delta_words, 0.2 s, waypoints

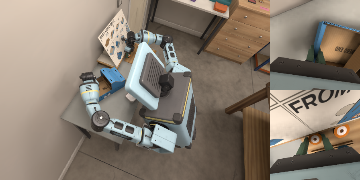R 51 982 937, -4 100 1, 45 1 89, 44. L -218 975 504, 0 100 0, 78 0 62, 9. Base. Camera 1881, 10 87 49, 99 -12 0

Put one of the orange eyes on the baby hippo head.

R right 5 up 15 tipaway 3 tipleft 9 close 3 L left 1 up 1 away 1 tipaway 0 close 9 B500500500
